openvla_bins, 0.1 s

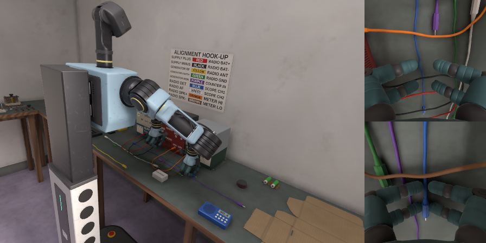R 41 299 1091, -10 94 33, 69 -17 70, 5, tips 19 -10 109, 19 11 109, -19 13 109, -19 -12 109. L -168 159 1220, -10 94 33, -63 20 -75, 19, tips 19 18 110, 19 -18 109, -19 -17 109, -19 17 109. Base. Camera 1403, 10 -94 -32

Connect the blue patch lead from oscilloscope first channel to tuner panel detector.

128 128 128 128 128 128 1 128 129 128 128 127 128 128 128 128 128 128 127 128 128 128 128 128 128 44 128 128 128 128 128 128 128 128 128 128 128 128 128 128 128
